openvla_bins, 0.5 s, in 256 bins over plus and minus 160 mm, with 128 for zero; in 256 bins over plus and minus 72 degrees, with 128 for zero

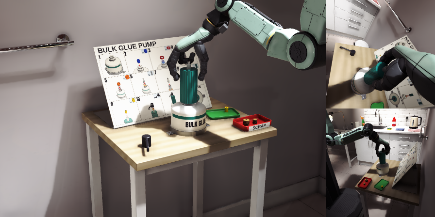R 85 -111 1518, 1 94 34, -99 -5 16, 62, tips 19 16 149, 31 97 150, 8 97 150, -13 48 79. Camera 607, -1 -94 -34

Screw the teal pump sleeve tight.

128 128 128 127 55 101 112 128 132 128 128 123 128 128 124 128 128 128 128
